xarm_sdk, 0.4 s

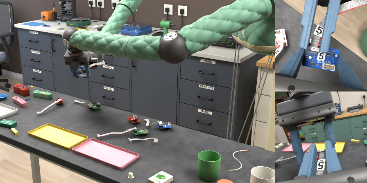R 917 -115 991, 36 93 4, 93 -36 -2, 16. L 910 -87 967, -16 -37 -92, -93 37 1, 59. Camera 942 1724 1521, -15 -93 -34, -99 16 0
right.set_servo_cartesian([916.7, -115.1, 991.0, -29.7, -87.7, -81.2])
right.set_gripper_position(123)
left.set_servo_cartesian([910.2, -86.8, 966.8, 179.2, -23.6, -111.3])
left.set_gripper_position(455)

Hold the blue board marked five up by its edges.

right.set_servo_cartesian([917.3, -115.1, 974.3, -27.5, -88.0, -83.2])
right.set_gripper_position(0)
left.set_servo_cartesian([910.6, -86.7, 970.1, 179.4, -23.8, -111.5])
left.set_gripper_position(379)
